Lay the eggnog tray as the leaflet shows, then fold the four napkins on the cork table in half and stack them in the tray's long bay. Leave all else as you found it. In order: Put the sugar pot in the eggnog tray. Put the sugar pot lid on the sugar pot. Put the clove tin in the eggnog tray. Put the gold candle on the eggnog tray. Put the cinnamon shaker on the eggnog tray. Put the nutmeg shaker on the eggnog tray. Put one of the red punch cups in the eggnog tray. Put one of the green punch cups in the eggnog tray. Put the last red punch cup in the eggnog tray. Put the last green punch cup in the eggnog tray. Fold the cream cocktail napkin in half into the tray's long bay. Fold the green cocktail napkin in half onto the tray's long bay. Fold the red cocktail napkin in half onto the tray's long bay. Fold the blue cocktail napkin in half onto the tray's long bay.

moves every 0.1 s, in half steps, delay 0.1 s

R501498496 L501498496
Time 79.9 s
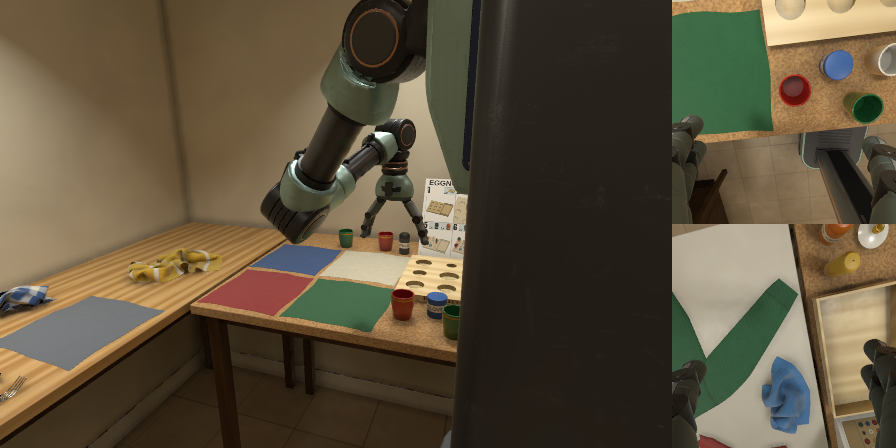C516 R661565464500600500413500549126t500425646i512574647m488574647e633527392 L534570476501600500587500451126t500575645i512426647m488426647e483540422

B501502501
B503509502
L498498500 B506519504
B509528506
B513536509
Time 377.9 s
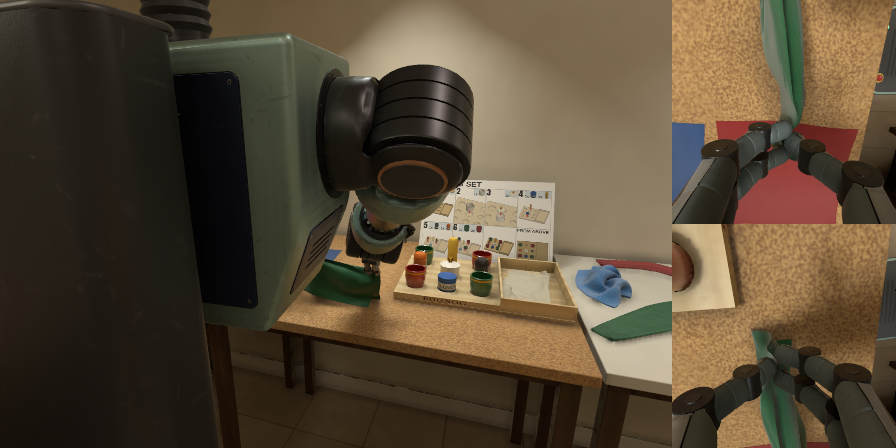C516 R523599491498600496465496407000t500485644i512501645m488498645e517549414 L478591509501600500465500406000t500509646i512499647m488498646e444547438

R499510489495500503500 L500502494
R500508494 L501502494
R498506493498500501500
L499500498
hold
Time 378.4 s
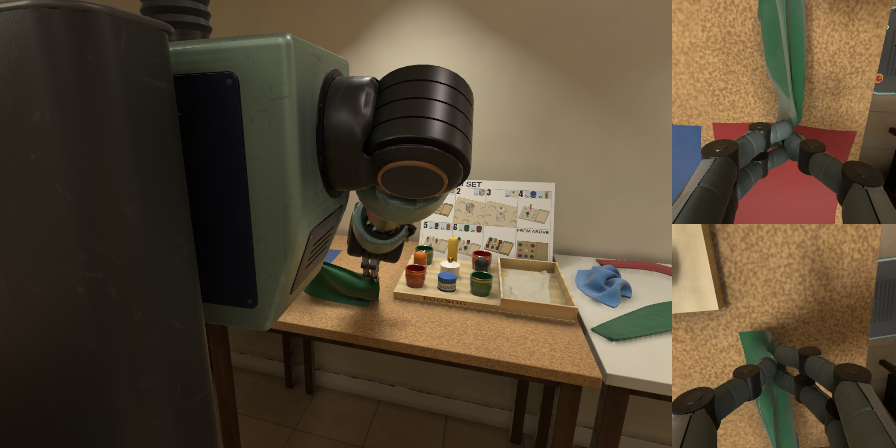C516 R522602489496600492465491407000t500485644i512501645m488498645e518549414 L479592508501600500465500406000t500509646i512499647m488498646e444548437

R500498498 L499498498
hold
R500498498
R502500500502500499500 L500498498
R503502505505500497500 L500500498
R502506507507500498500 L500502500
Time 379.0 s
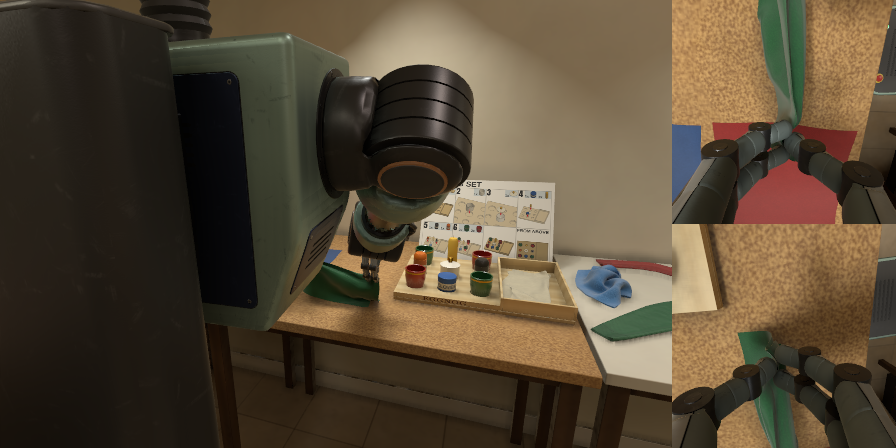C516 R523603490496600492465491407000t500485644i512501645m488498645e518548414 L479592508501600500465500406000t500509646i512499647m488498646e444548437

R502508509507500498500 L500504500
R504510509507500498500 L502504500
R504512509507500498500 L502504500
R504516507 L502506499
R503516503504500499500 L502506499
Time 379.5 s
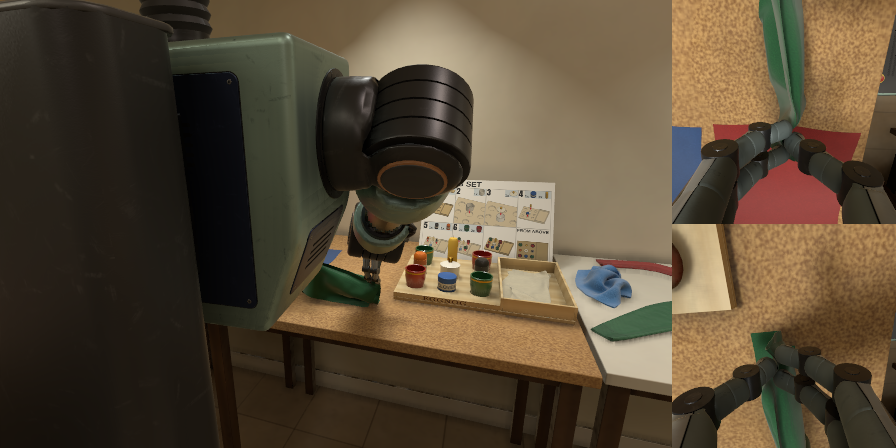C516 R524606493498600498465497407000t500485644i512501645m488498645e518549414 L479594509501600500465500406000t500509646i512499647m488498646e444547437

R502516500 L502504499
R500516498 L501502496
R500514498 L499504496
R499512498 L500504498
R499508498 L500502498
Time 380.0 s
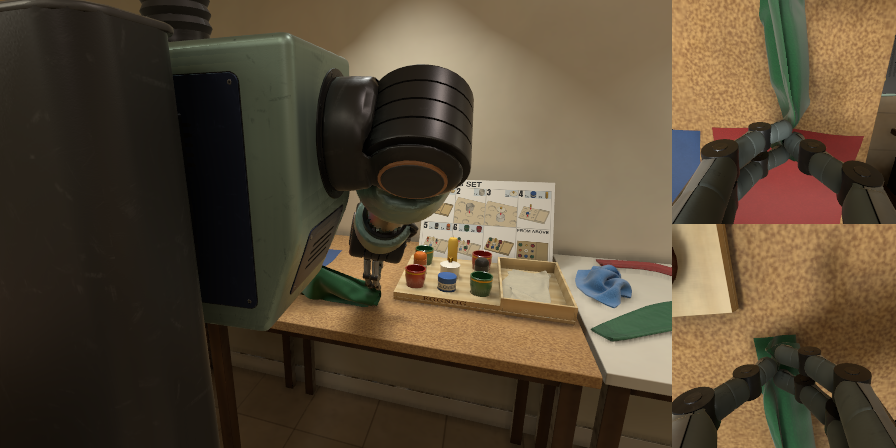C516 R524611494499600500465499406000t500485644i512501644m488498645e519549414 L480595509501600500465500406000t500509646i512499647m488498646e444547437

R500506498
L499500496
Ri500498500
hold
R499498496 L499496498
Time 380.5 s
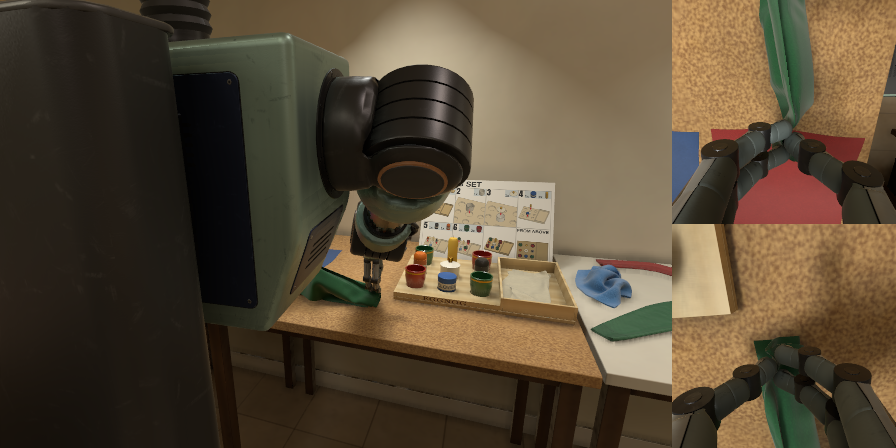C516 R524612494499600500465499406000t500485644i512501645m488498645e519548415 L480596509501600500465500406000t500509646i512499647m488498646e444547437

Rt500504499
R499496496 L499498496500500502500
R500494494 L498502493498500501500
R499494489i500498499 L497506489
R499494487498500500500 L496512484498500501500
R499494487 L496516483498500501500
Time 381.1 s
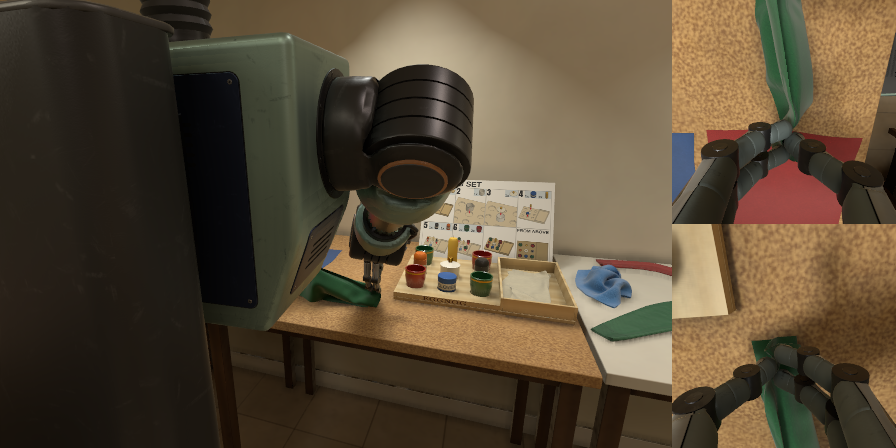C516 R524612493499600500465499406000t500485644i512500645m488498645e519550414 L480598507500600498465499406000t500509646i512499647m488498646e444547437

R499492487498500501500 L494520484498500501500
R500494484 L495526486
R500496484496500501500 L496530491498500500500
R498498483 L498530493
R500500485 L495528495
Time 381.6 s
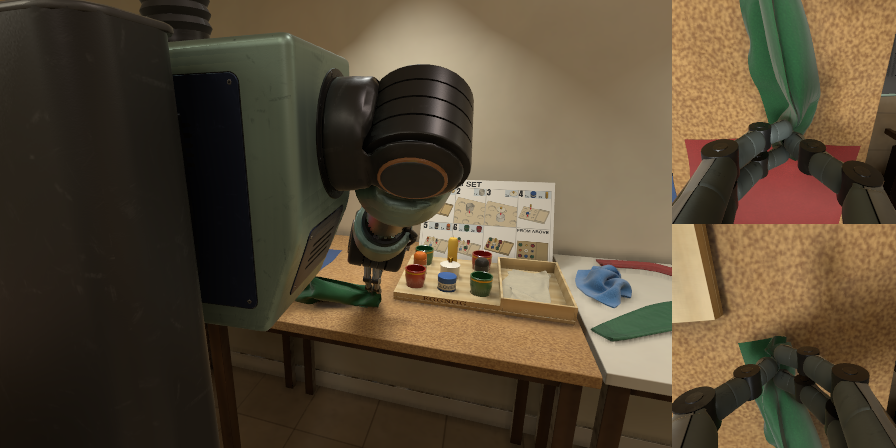C516 R524611490498600497465496407000t500486644i512500645m488498645e518552412 L479605504499600496465496406000t500509646i512499647m488498646e444550435

R499504487 L497524495
R499504489498500501500 L497520495
R498504491 L499518496
R500504494 L499516496
R498504493 L499512496
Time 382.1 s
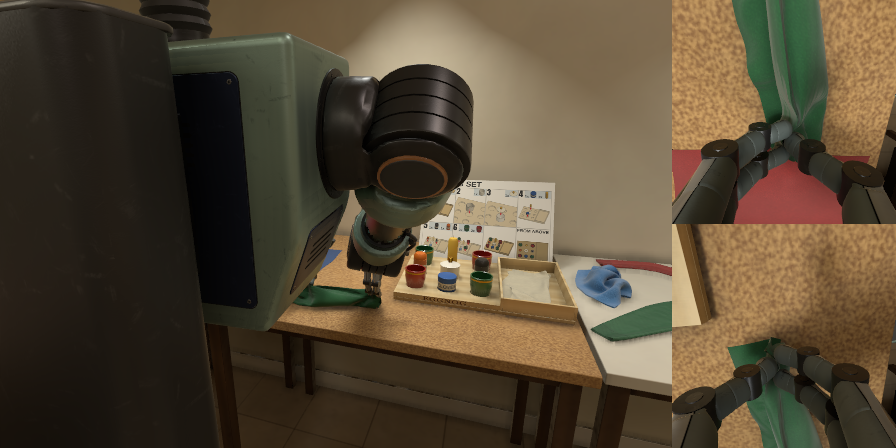C516 R524613488497600495465495407000t500486644i512500645m488498645e518553411 L478611504499600496465496406000t500509646i512499647m488498646e443552434

R500502494 L497508497
L497504497
hold
hold
hold
B502500500
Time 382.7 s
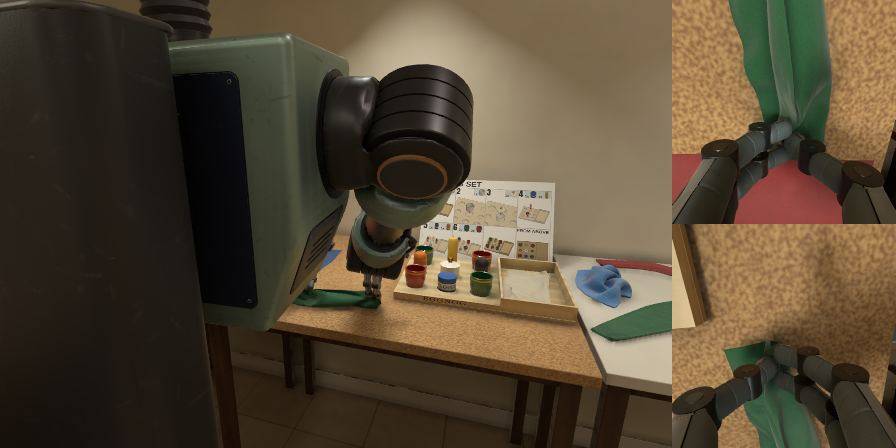C516 R524613487497600495465494407000t500486644i512500645m488498645e518554410 L478613504499600496465496406000t500509646i512499647m488498646e443552434

R499498496 B509500500
L500498498 B521499500
B534498500
R502504507 B544497500
B550497500
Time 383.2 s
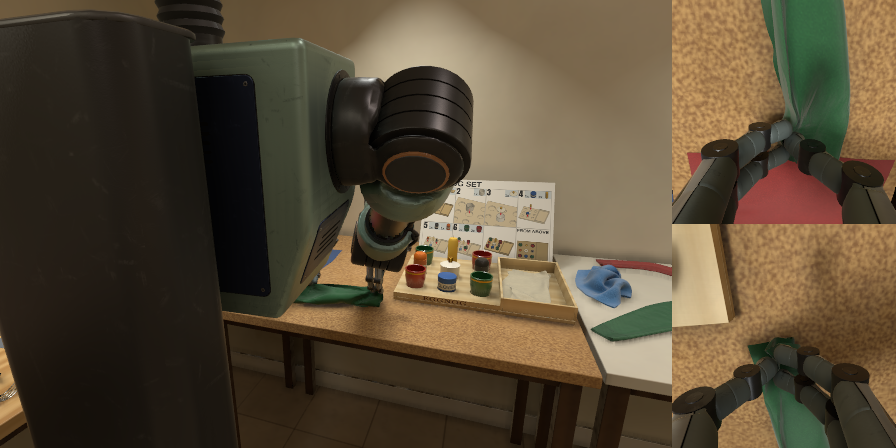C516 R527613496497600496465495407000t500486644i512500645m488498645e520554418 L481613513500600496465497406000t500509646i512499647m488498646e445551442

B551497500
B548497500
B540497500
B530498500
B517499500
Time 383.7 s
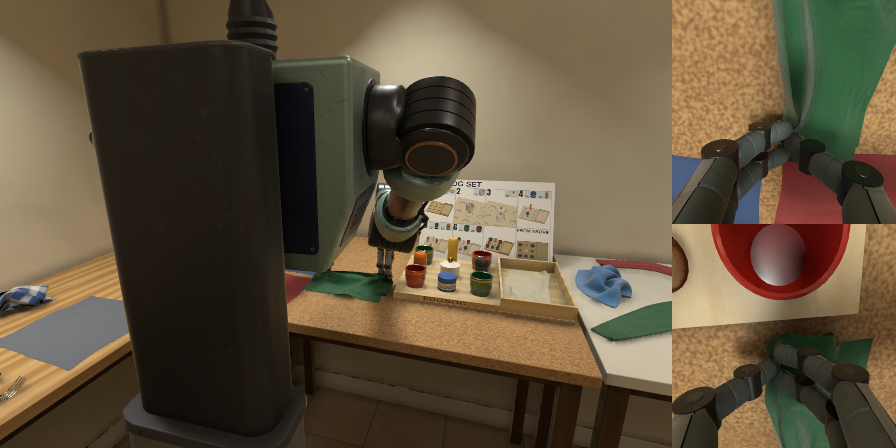C516 R536614521497600495465494407000t500486644i512500645m488498645e529554442 L490614538499600496465496406000t500509646i512499647m488498646e454552466

hold
hold
hold
hold
hold
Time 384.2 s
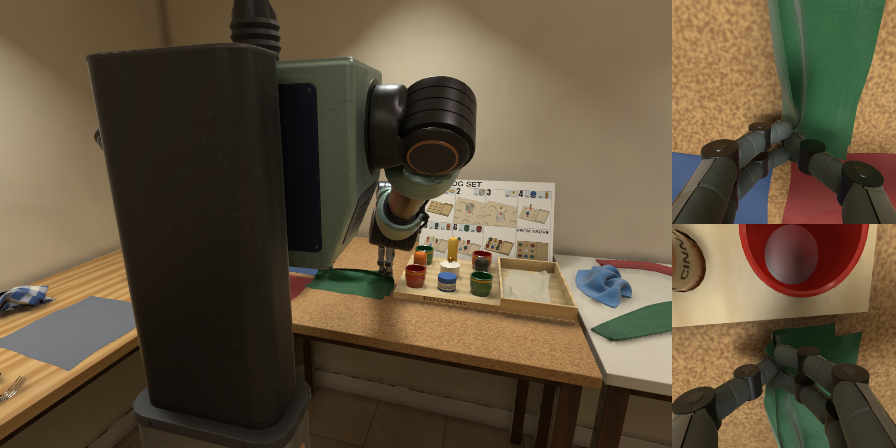C516 R536613522497600496465495407000t500486644i512500645m488498645e530555446 L491613539499600496465496406000t500509646i512499647m488498646e456552470

hold
hold
hold
hold
hold
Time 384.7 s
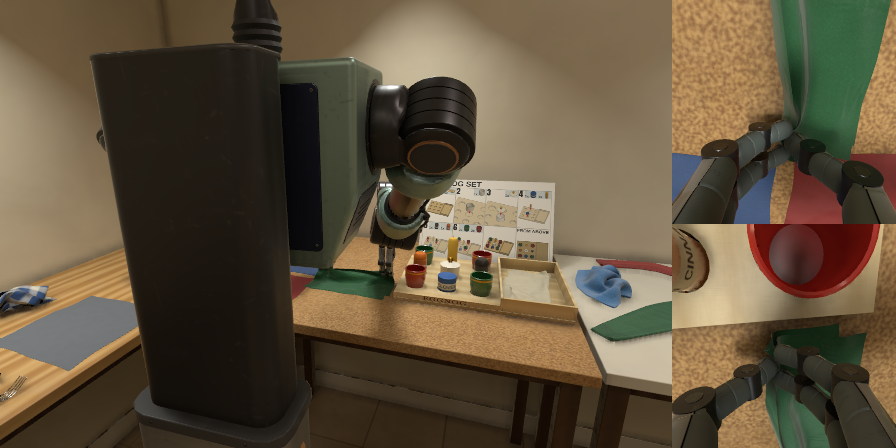C516 R536613523497600495465494407000t500486644i512500645m488498645e530554446 L491613540499600496465496406000t500509646i512499647m488498646e456552470

R502502500 L500502502
R503506505502500499500 L503506505502500499500
R504510507504500499500 L502510509
R502510507504500499500 L502512507502500499500
R502508507505500497500 L502508509504500499500
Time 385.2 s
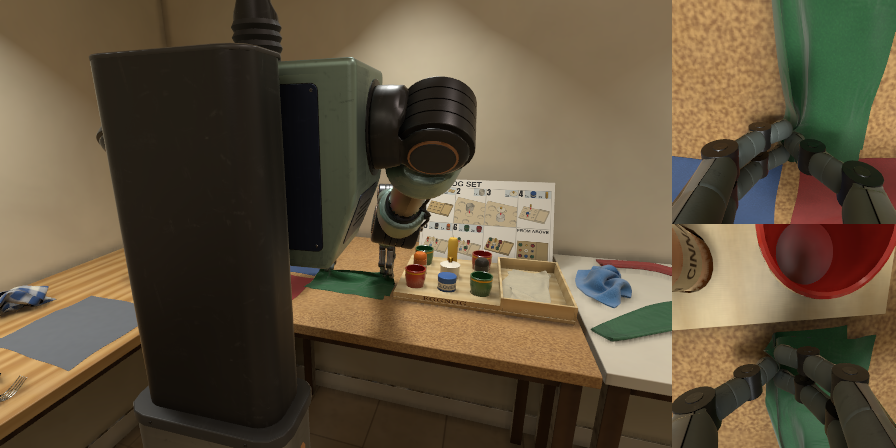C516 R537616524498600497465496407000t500486644i512500645m488498645e531554446 L492615542500600497465497406000t500509646i512499647m488498646e456551471

R502508507504500499500 L502508509
R503506505504500499500 L500506506
R503504503 L501504502502500499500
hold
R499498498
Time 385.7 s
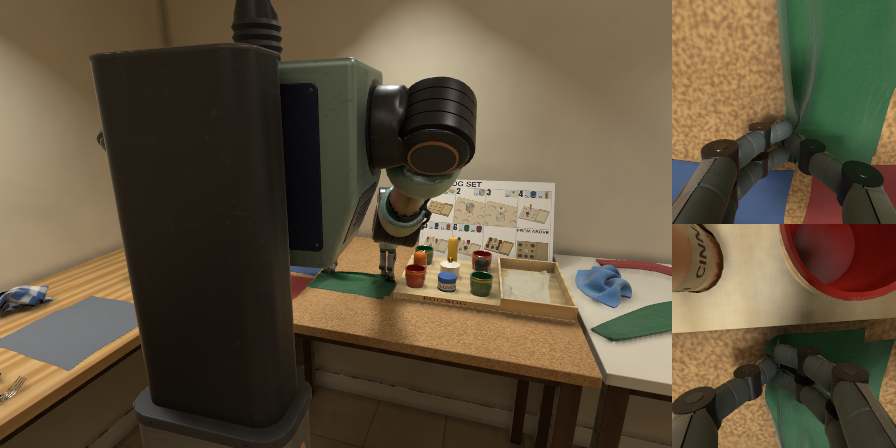C516 R538618527499600500465499406000t500486644i512500645m488498645e531553447 L492618544501600499465500406000t500509646i512499647m488498646e456548474

R499498498 L499498498
hold
hold
R500498498
R502498500t500501499i500503500m500502500
R501496502t500495500i500514501m500514501 L499496496
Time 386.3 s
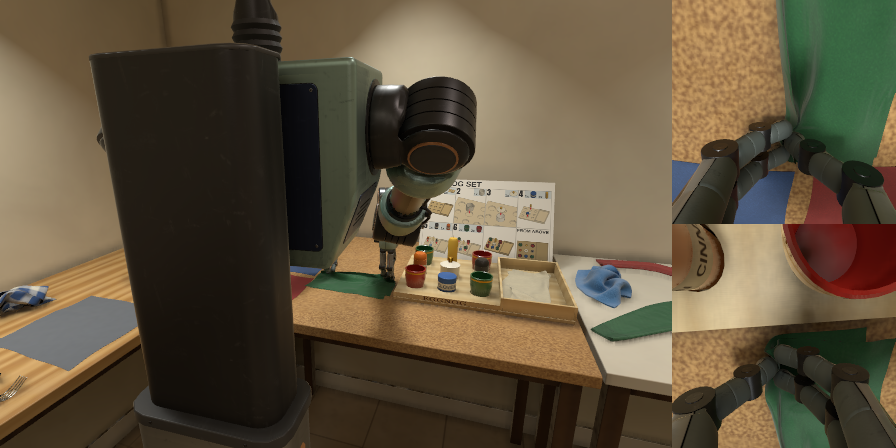C516 R538618527499600500465499406000t500486644i512500645m488498645e532553447 L492618544501600500465500406000t500509646i512499647m488498646e456548474

R501496502t500491501i500521502m500523501
R501496504t500490502i500519502
R503496505i500513501m500515501
R503494505
R501492504t500499500
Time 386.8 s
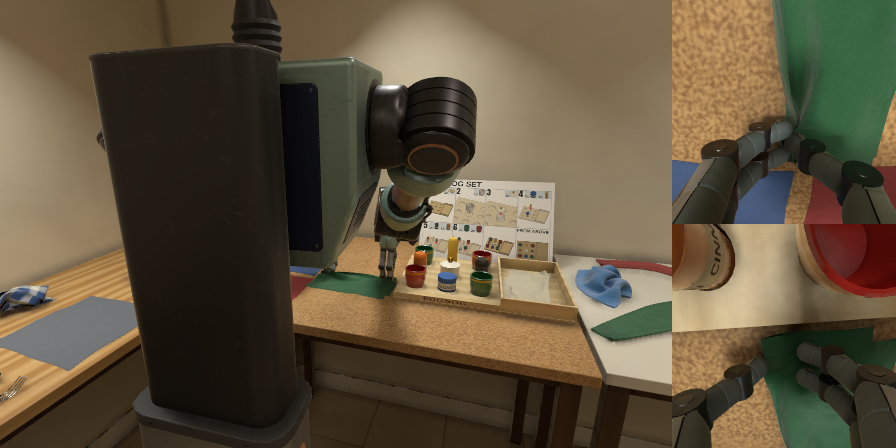C516 R539618529499600500465499406026t500477646i512520647m488519647e533550449 L492618544501600500465500406000t500509646i512499647m488498646e456548474

R501490504
R501488502
R502484500
R500484498
R499484496
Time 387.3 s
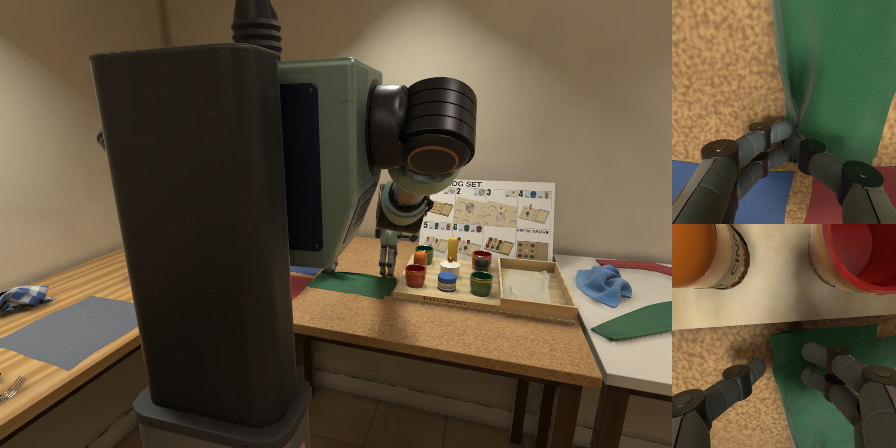C516 R539616530499600500465499407030t500476646i512523647m488522647e534548451 L492618544501600500465500406000t500509646i512499647m488498646e456548474

R498486493
R498490493
R499494496
hold
hold
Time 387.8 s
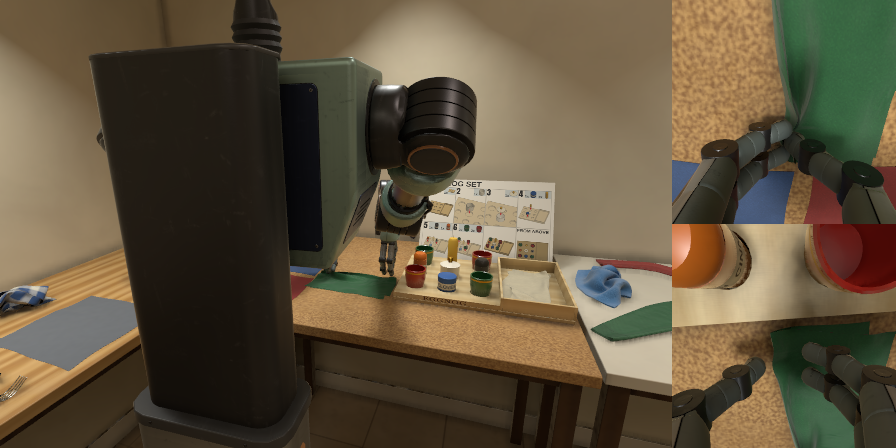C516 R539613530499600500465499407030t500476646i512523647m488522647e533549450 L492618544501600500465500406000t500509646i512499647m488498646e456548474

R497502495t500495500i500505500m500506500
R494508492
R490512491t500495500i500505500
R490514491
R494516492
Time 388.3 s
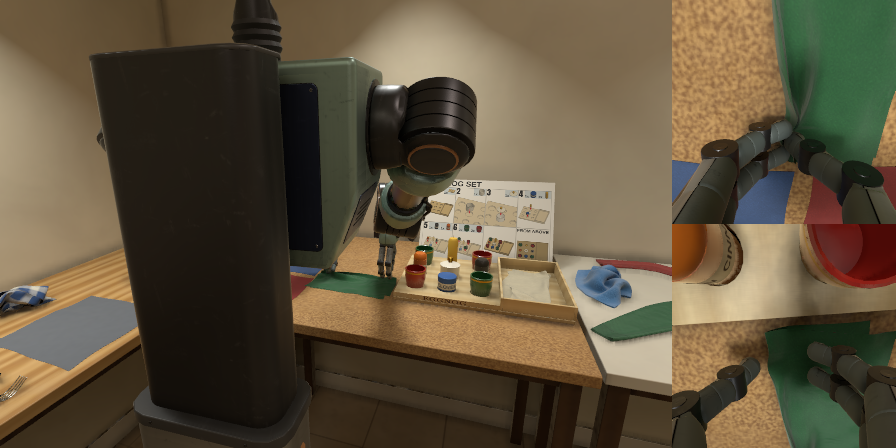C516 R538615529499600500465499406040t500471646i512528647m488528647e532549450 L493618544501600500465500406000t500509646i512499647m488498646e456548474

R495516495
R499514496
R499514496
R500512494
R499508496
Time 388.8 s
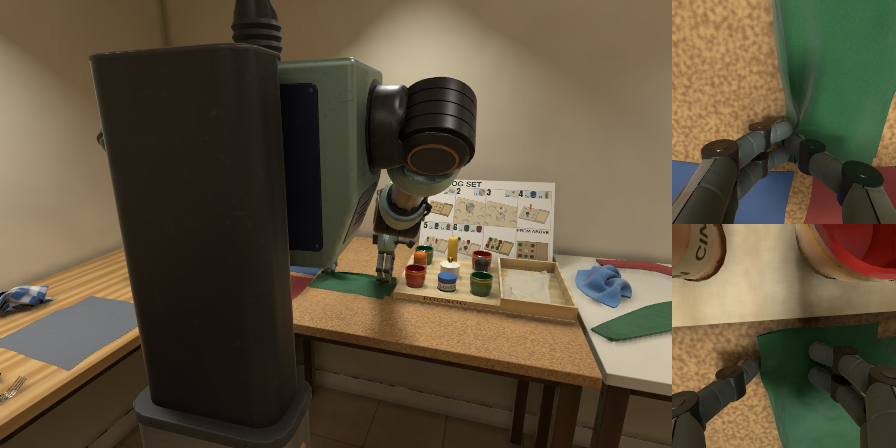C516 R537620529499600500465499407041t500470646i512529647m488528647e532550450 L492618544501600500465500406000t500509646i512499647m488498646e456548474

R499504496
hold
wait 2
Rt500505500i500495500m500495500
hold
Rt500505500m500495500
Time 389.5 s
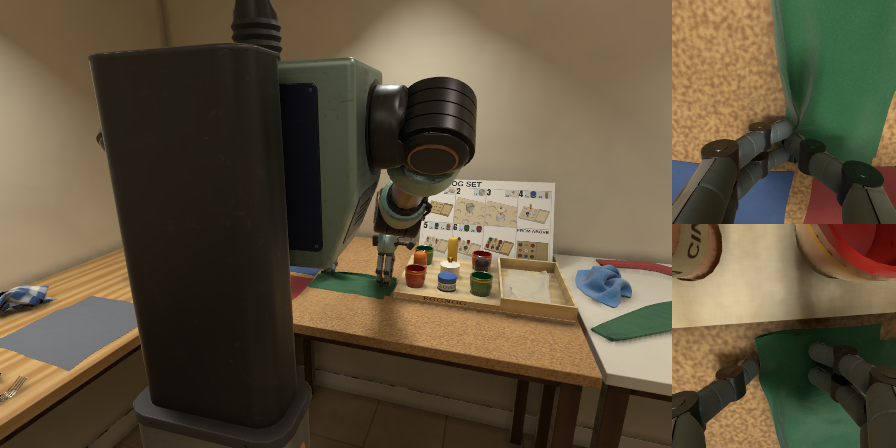C516 R537621528499600500464499407040t500471646i512528646m488528647e532549450 L492618544501600500465500406000t500509646i512499647m488498646e456548474

Rt500505500i500495500m500494500
Rt500504500i500495500
Rt500501500i500499500m500499500
Rt500504499i500497500m500497499
Rt500507498i500495499m500494498
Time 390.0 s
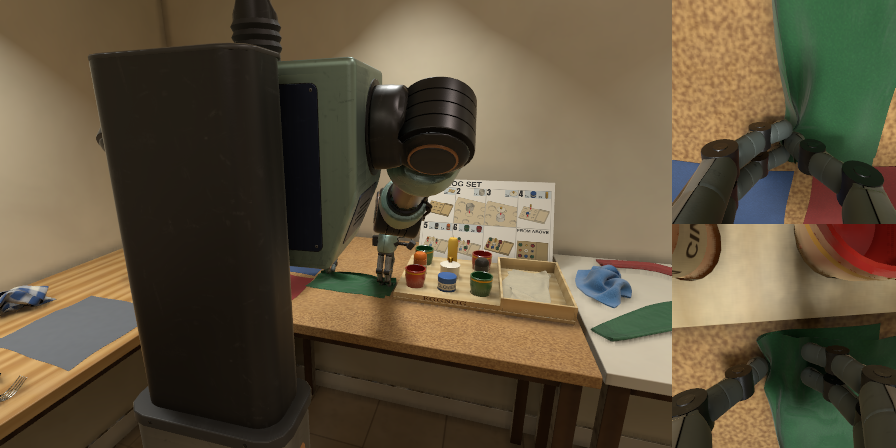C516 R537621528499600500465499407027t500478646i512522646m488522647e532549450 L492618544501600500465500406000t500509646i512499647m488498646e456548474

Rt500509497i500494498m500493498
Ri500495499
Rt500503500m500497500
Rt500499501i500500501m500500501
hold
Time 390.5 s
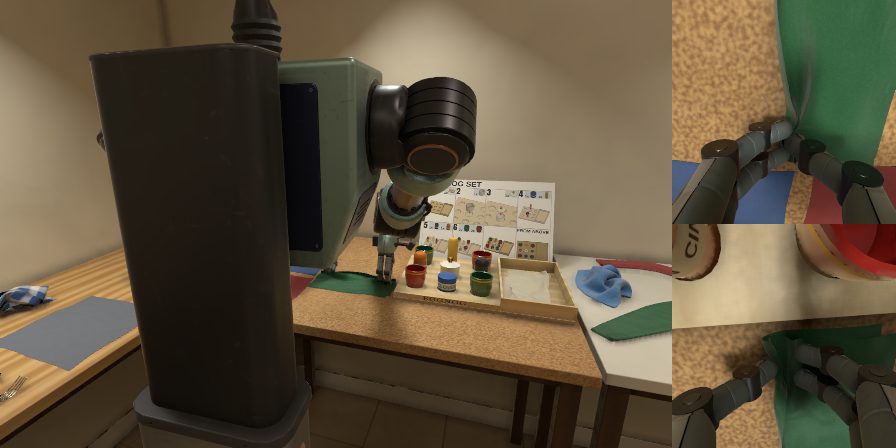C516 R537621528499600500464499407013t500486643i512517645m488515645e532550450 L492618544501600500465500406000t500509646i512499647m488498646e456548474

Rt500498501
hold
Rt500498501i500501501
Rm500501501
Rt500502500i500499500m500499500
Rt500506498i500496499m500496499
Rt500508498i500495499m500495499
Rt500506498i500495499m500495499
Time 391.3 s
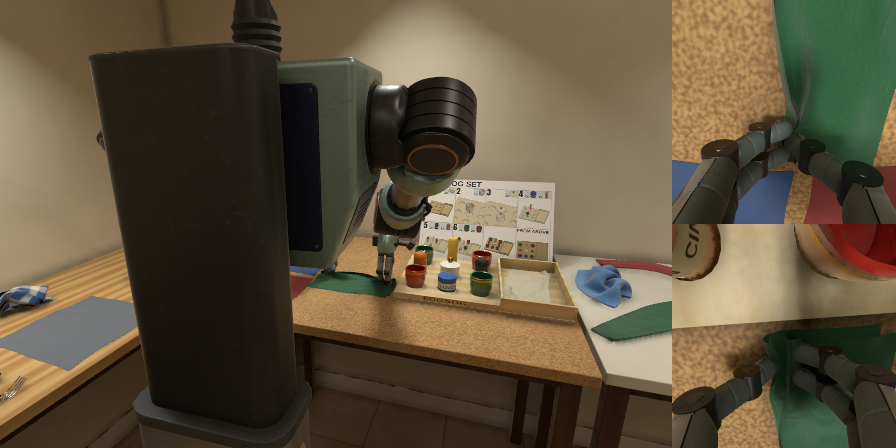C516 R537621528499600500465499407011t500487644i512515645m488514646e532550450 L492618544501600500465500406000t500509646i512499647m488498646e456548474

Rt500504499i500496499m500496499
Rt500503499i500496499m500496499
Rt500503499
hold
Rt500502500i500498500m500498500
Rt500502500
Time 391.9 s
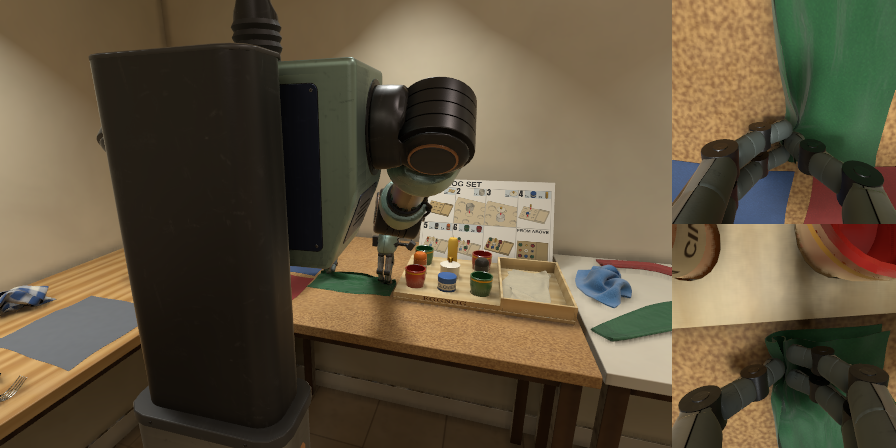C516 R537622528499600500465499407000t500492643i512510644m488509644e532550450 L492618544501600500465500406000t500509646i512499647m488498646e456548474

hold
R501494496t500503499i500498500m500497499
hold
Rt500503499i500498500
Ri500498500
hold
R499496498t500503499i500498499
Rm500497500
Ri500498499
hold
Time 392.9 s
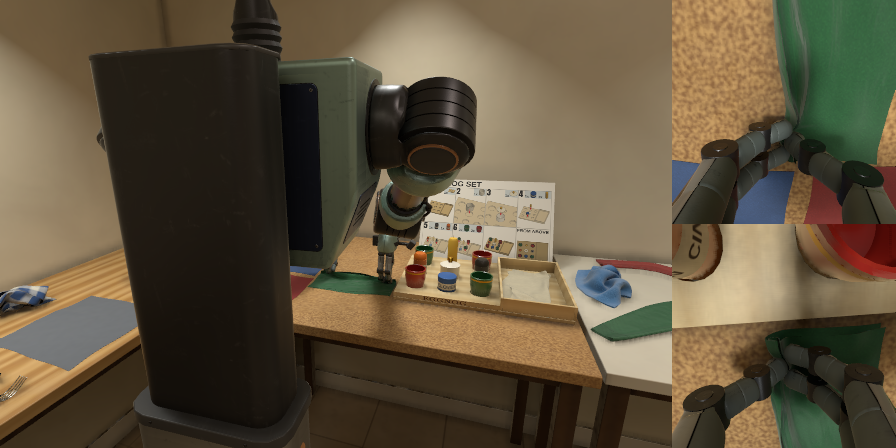C516 R537621528499600500465499407000t500494643i512508645m488507645e532550450 L492618544501600500465500406000t500509646i512499647m488498646e456548474

R499496496t500503499i500497500
R499492496 L499492496
R500488494t500504499m500497499 L497488495
R500482494i500497499 L498486493
R498482493m500496499 L498486493
R498482493 L498486493
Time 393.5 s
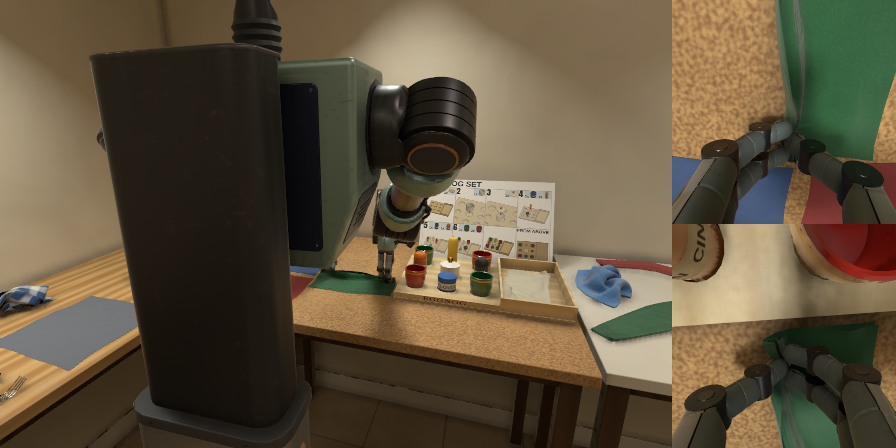C516 R537619528499600500465499406000t500494643i512507645m488506645e532551449 L492616544501600500465500406000t500509646i512499647m488498646e456549473

R500482494t500505498 L500486494
R500482494i500496498 L500484494
R500482494 L500484494
R499482496i500496499m500496498 L499486496
R497484495 L499490496
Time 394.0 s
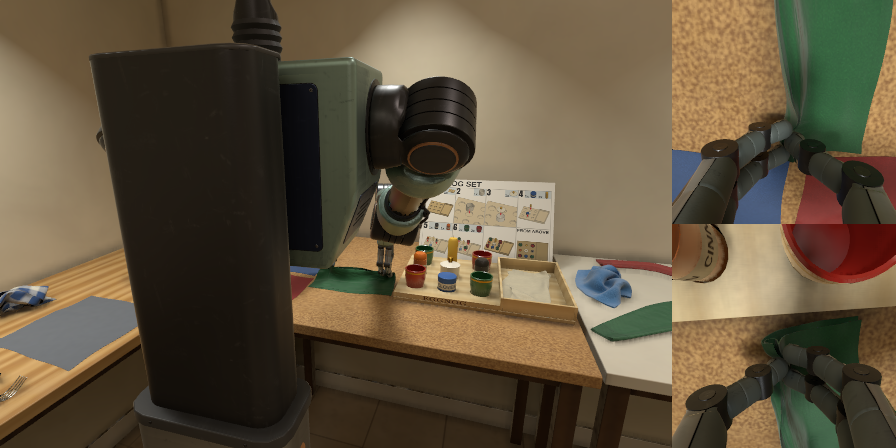C516 R536615527499600500465500407000t500494644i512507645m488506646e530553447 L492613543501600500465500406000t500509646i512499647m488498646e456551471

R497488495 L499490496
R499492496
L499496496
hold
hold
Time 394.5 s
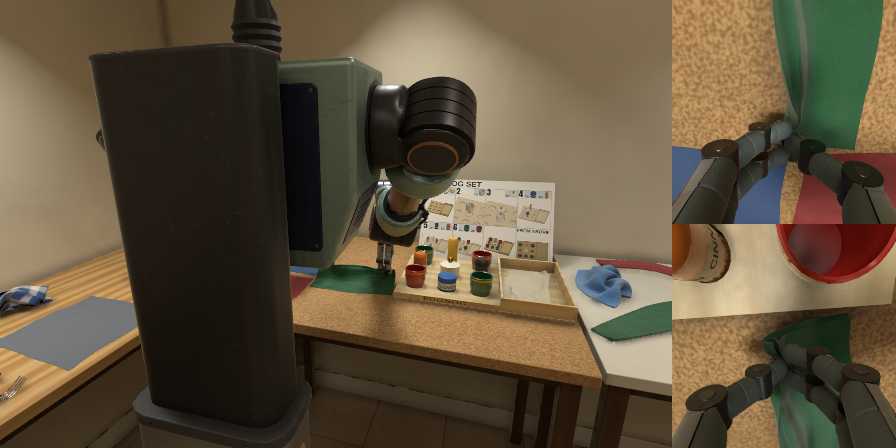C516 R536612527499600500465499407000t500494644i512507646m488506645e530553447 L492611542501600500465500406000t500509646i512499647m488498646e456551471

R499494496 L499492496
R499488496 L499488496
R497482495 L499484496
R498478493 L497480495
R498476493 L498476493
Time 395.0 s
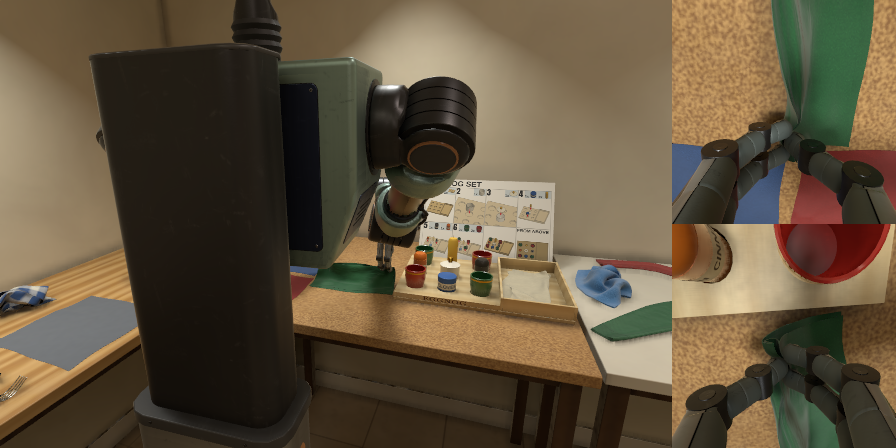C516 R536610526499600500464500407000t500494644i512507646m488506645e529553447 L492609542501600500465500406000t500509646i512499647m488498646e456552470

R498474493 L498474493
R497472495 L500474494
R499472496 L500474494
R499472496 L499474496
R500472498 L499474498
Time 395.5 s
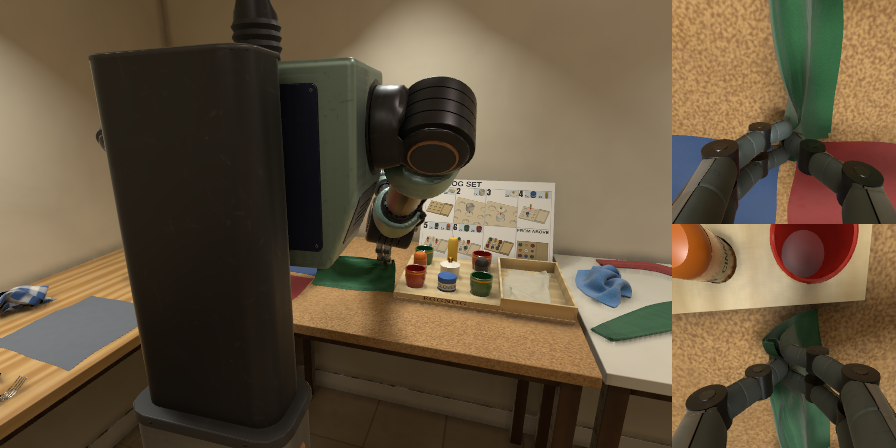C516 R536603526499600500465500406000t500494644i512507646m488506645e528554446 L492603541501600500465500406000t500509646i512499647m488498646e457552469

R500474500 L500472498
R502474500 L500474500
R502474500 L500474500
R501474502 L500474500
R500476500 L500478498
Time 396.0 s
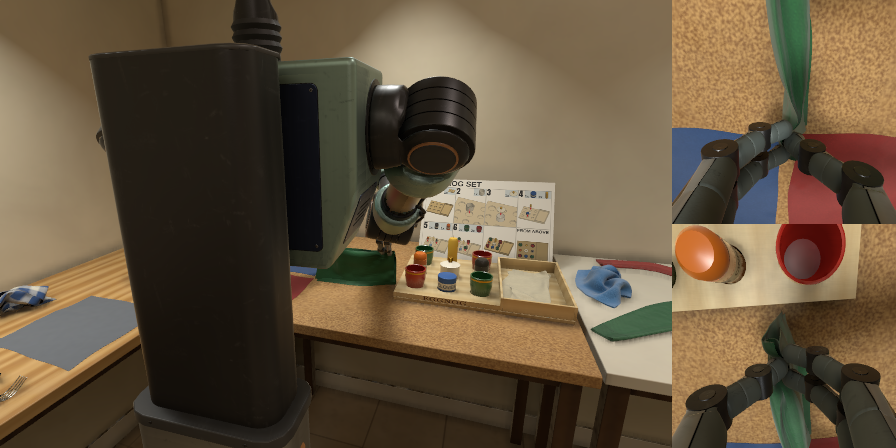C516 R536597526499600500465500406000t500494644i512507646m488506645e528552448 L492596541501600500465500406000t500509646i512499647m488498646e457551470

R500478500 L500480498
R500480500 L500482498
R500482500 L500482500
R500486500 L499486498
R500490498 L499490498
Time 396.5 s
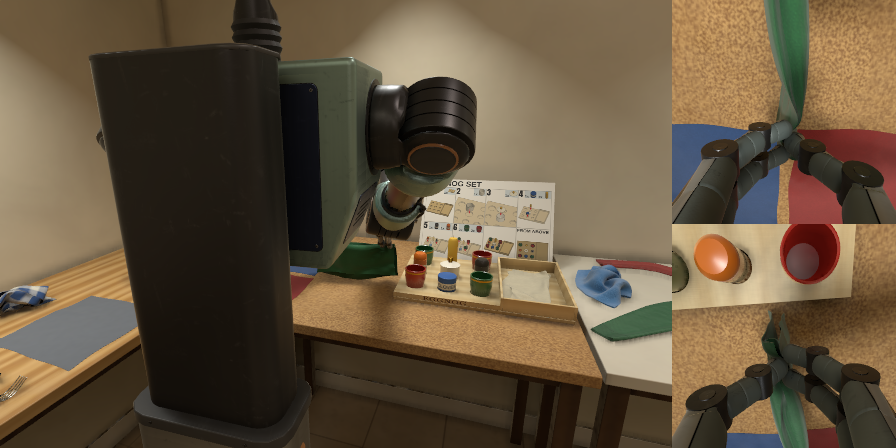C516 R536592527499600500465499406000t500494644i512507646m488506645e528550449 L492592542501600500465500406000t500509646i512499647m488498646e458549471

R500494498
L500496498
hold
hold
hold
